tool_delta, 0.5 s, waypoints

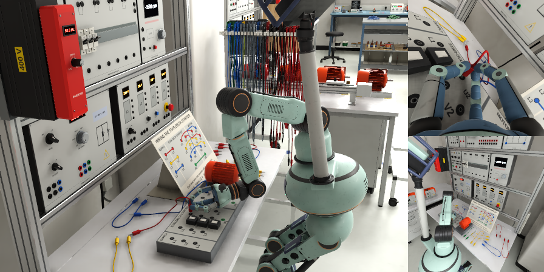R -70 795 1365, -96 14 -23, -25 -19 95, 5, tips 0 -20 146, 5 0 147, -5 2 147. Base. Camera 881, -1 36 93, 100 3 0

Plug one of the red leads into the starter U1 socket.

R496499499502490500523t500524487i468484472m532483471 B500500500
